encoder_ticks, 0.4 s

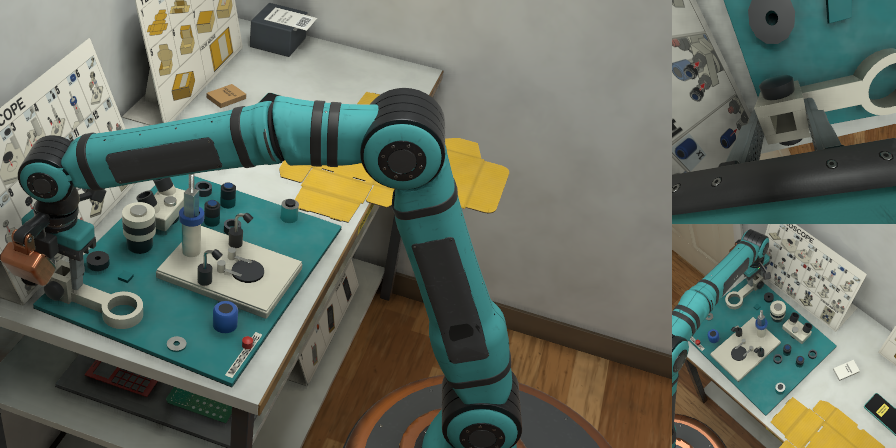R joints -5 17 92 0 70 -72, 812 68 48, 0 0 -100, -98 22 0, 44. Camera 249 1182 1158, 8 -78 -62, -98 -18 10
1989,2243,3097,2050,2850,1225,44

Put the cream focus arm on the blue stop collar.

1990,2239,3079,2049,2872,1225,34
